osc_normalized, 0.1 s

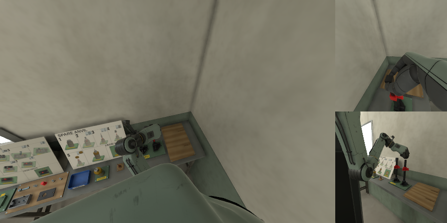R 128 489 297, 10 69 -72, 99 -14 0, 8, tips 19 36 148, 21 74 150, 9 54 76, -14 51 68. Base. Head 67 48. Camera 61 73 901, 27 61 -74, 92 -40 0

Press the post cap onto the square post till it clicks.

[-0.001, 0.002, -0.027, -0.007, 0.003, -0.007, 1.00, 0.000, 0.000, 0.000, 0.000, 0.000, 0.000, 0.000, 0.000, 0.000, 0.000, 0.000, 0.000, 0.000, 0.000, 0.000, 0.000, 0.000]
